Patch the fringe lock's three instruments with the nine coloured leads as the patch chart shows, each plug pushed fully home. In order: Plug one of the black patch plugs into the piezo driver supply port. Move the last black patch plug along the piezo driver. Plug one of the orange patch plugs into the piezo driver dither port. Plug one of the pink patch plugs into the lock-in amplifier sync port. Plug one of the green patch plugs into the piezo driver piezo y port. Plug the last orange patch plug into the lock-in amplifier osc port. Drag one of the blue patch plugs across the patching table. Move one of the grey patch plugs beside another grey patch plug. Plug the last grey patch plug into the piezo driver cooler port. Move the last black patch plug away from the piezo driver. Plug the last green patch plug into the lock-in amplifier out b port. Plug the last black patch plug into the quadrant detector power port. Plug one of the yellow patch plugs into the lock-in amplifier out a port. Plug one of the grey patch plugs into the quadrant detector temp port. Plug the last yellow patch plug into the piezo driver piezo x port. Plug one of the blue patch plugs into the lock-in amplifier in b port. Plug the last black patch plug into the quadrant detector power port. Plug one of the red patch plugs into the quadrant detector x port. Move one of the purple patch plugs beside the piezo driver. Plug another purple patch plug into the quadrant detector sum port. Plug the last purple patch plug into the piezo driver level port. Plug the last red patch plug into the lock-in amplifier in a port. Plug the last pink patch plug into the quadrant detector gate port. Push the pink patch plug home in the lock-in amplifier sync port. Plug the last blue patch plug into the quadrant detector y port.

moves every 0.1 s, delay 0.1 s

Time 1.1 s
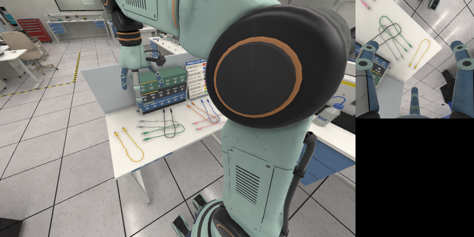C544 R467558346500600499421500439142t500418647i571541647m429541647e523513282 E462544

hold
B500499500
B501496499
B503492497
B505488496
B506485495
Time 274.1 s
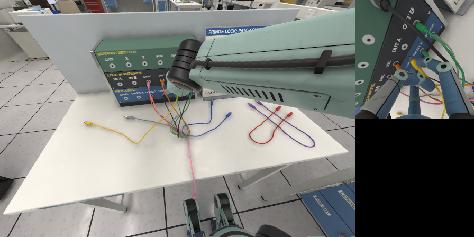C549 R498570356489565575510576436020t500529608i511505645m489505644e557507242 E491549

R500502504
hold
hold
Ri489495497m510495497
Ri484492489m516492489
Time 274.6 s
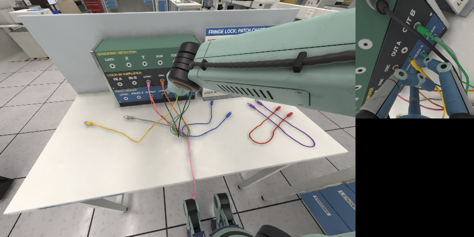C549 R498571357489564576510576436020t500529608i512505645m489505645e556507242 E491549

hold
Ri484495490m516495490
Ri485499493m515500493
Ri486501494m514501494
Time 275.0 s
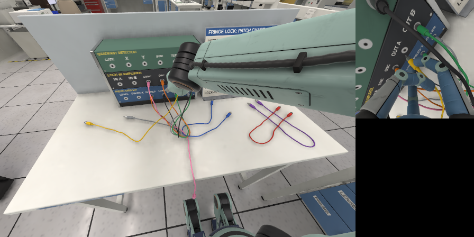C549 R498571357489564576510577436018t500529608i511500643m489499643e556507242 E491549

Ri485500493
hold
hold
R499500502500506501500
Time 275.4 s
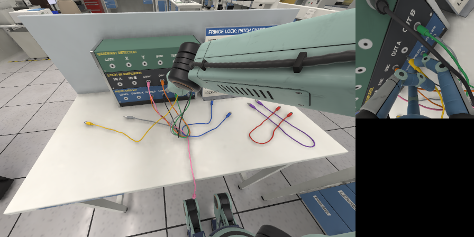C549 R498571357489564576510577436018t500529608i511501644m489500643e556507242 E491549

R498500505501511501500
R497500508502511500500
R497500509502509500500
R498501508502506501500
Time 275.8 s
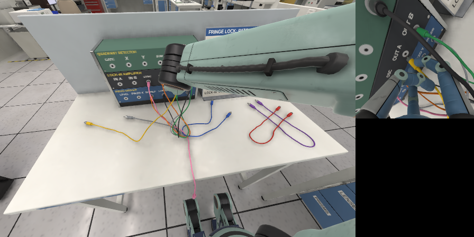C549 R497571360500563578500578437018t500529608i511501644m489501643e553508248 E491549

R500501506
R500500504500500500500
R500500504
R499502504
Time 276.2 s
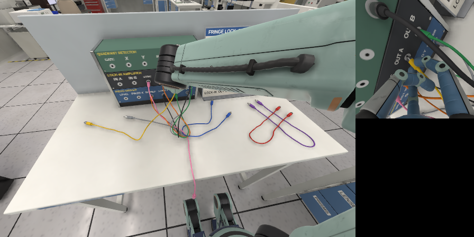C549 R497571362501562578498578438018t500529608i511501644m489501643e551508249 E491549

R499503505
hold
R499501503
hold
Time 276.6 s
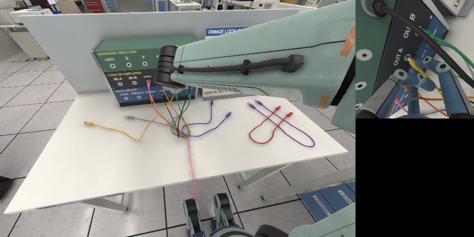C549 R497572363501562578499578438019t500529608i511504644m489502644e551509250 E491549

hold
R501498499
R502496496
R502497494
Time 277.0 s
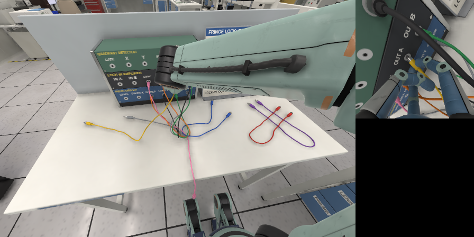C549 R497571362501562578498578438019t500529608i511503644m489502644e551508249 E491549

R501499493
R501500495
hold
R500500500
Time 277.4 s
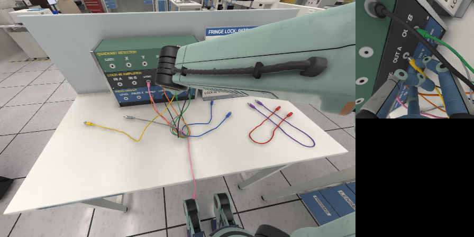C549 R498571360501562578499578438019t500529608i511503644m489502644e553508248 E491549

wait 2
R500499502
R500498504
R499499504
R499500504
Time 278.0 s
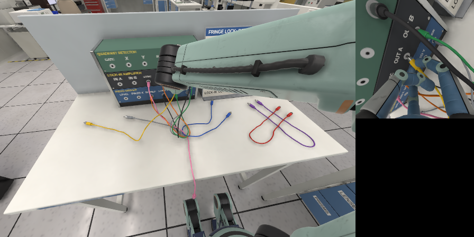C549 R497570361501562578499578438019t500529608i511503644m489502644e552508248 E491549

R499500504
R500500504
R499502504
R499504505
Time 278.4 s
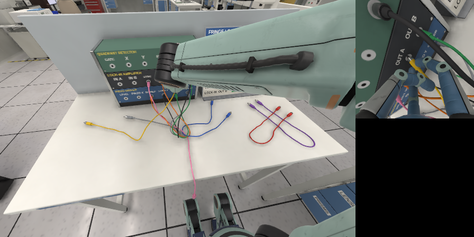C549 R497570363501562578499578438019t500529608i511503644m489502644e551509250 E491549

hold
hold
hold
R500500503
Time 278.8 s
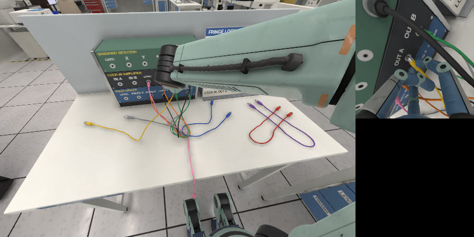C549 R497571363501562578499578438019t500529608i510505644m489502644e551509250 E491549

Ri489495496m512497496
Ri484492489m518495489
hold
Rm517496489
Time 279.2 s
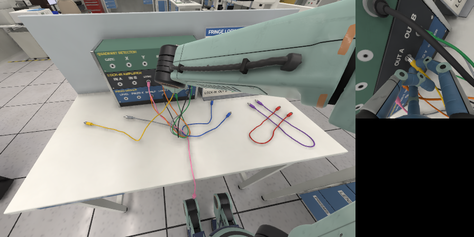C549 R497571363501562578499578438018t500529608i510504644m489500643e550509250 E491549

Ri484493490m516499492
Rm515501493
hold
hold
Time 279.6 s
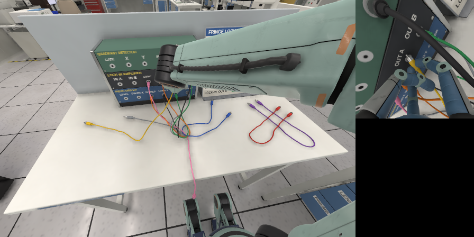C549 R497571364501562578499578438018t500529608i510503643m490498642e550509250 E491549

hold
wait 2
R501500501
R501500502
R500500504
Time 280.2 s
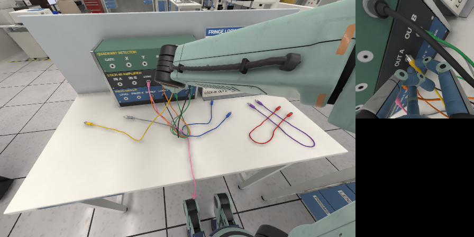C549 R497571364501562578499578438018t500529608i510503643m490498642e550509250 E491549

R499500507
R499500508
R500501507
R500501505
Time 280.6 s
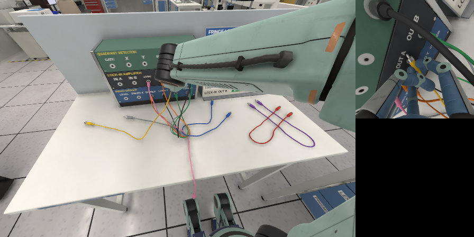C549 R497571366501562578498578438018t500529608i509505643m490497642e549509252 E491549

R500500504
hold
R500500503
hold
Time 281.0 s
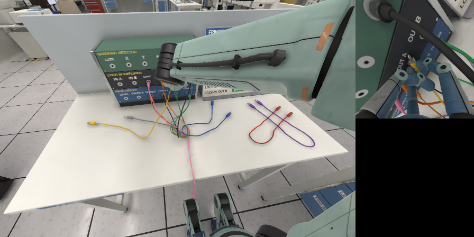C549 R497572367501562578498578438018t500529608i508506643m490497641e549509252 E491549

hold
hold
hold
Ri492494495m507502498
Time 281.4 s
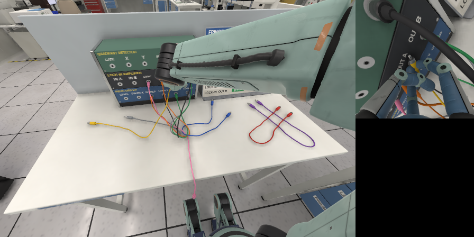C549 R497572367501562578498578438018t500529608i508506643m490496641e549509252 E491549

Ri508504499m492505499
hold
Ri508504499
Ri508504498m491505501
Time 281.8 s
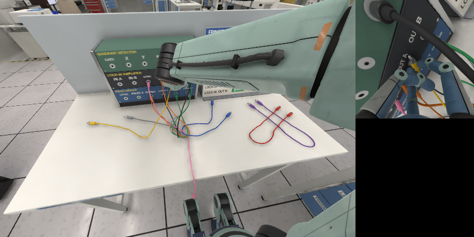C549 R497572367501562578498578438025t500529608i514509642m485500640e549509252 E491549

Ri504502500m496503502
Ri500500502m499503503
Ri496497502m505503503
Ri496497502m505503503
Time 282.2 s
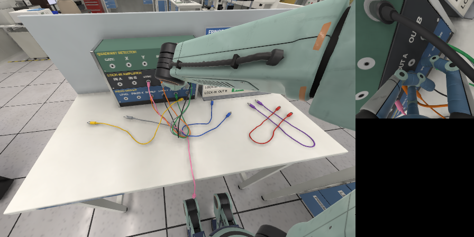C549 R497572367501562578499578438032t500529608i518512643m480504643e549509252 E491549

Ri498498503m504503503
Rm502502502
Ri500499502m501502501
Rm501501501
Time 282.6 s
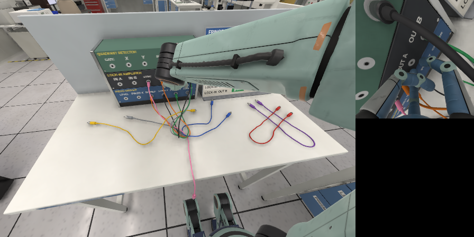C549 R497572367501562578499578438027t500529608i516510646m484507646e549509252 E491549

hold
hold
hold
R503497487494491499500
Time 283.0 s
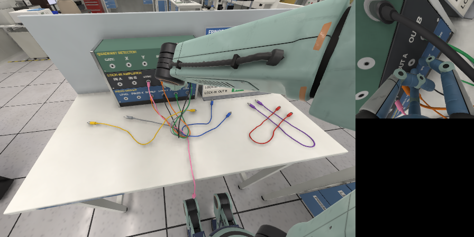C549 R497572367501562578499578438027t500529608i515509646m485508647e549509252 E491549

R506495476490483498500
R505494481493487499500
hold
hold
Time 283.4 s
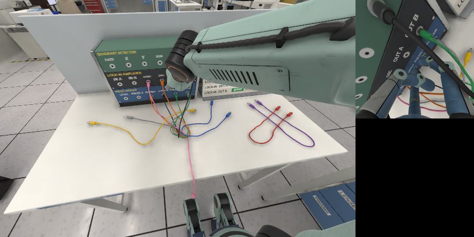C549 R498570360489569571511572431027t500529608i515509646m485508647e553508246 E491549

hold
hold
R501495490
R502490478
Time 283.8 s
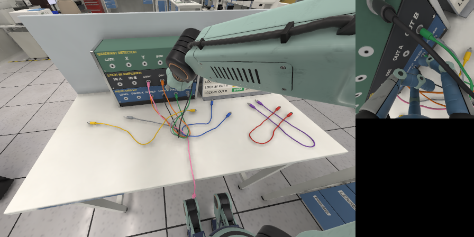C549 R498570358490570571511572431027t500529608i515509646m485508647e554508244 E491549

R502485465
R498485457498501501500
R488496455493508503500
R477512459488515505500
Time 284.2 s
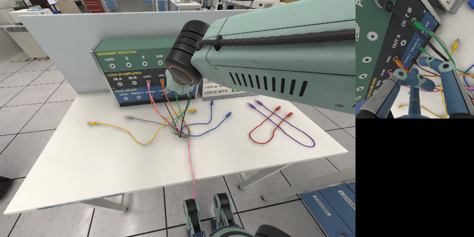C549 R497564344490571570508571430027t500529608i515509646m485508647e563507238 E491549

R469525466485520504500
R465532470484524503500
R465534474486525501500
R467533476489524499500
